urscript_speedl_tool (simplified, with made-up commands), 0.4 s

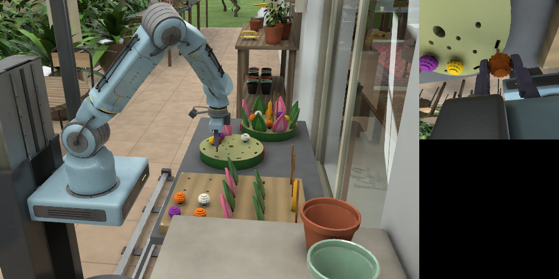R 23 557 1281, -1 100 0, -13 0 -99, 31. Base. Camera 629, 0 40 92, 100 1 0

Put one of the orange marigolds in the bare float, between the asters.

speedl(in_tool([0.085, -0.255, -0.006, -0.01, -0.01, 0.02]), a=5)
rq_move(154)
set_base([0.000, 0.000, 0.000])
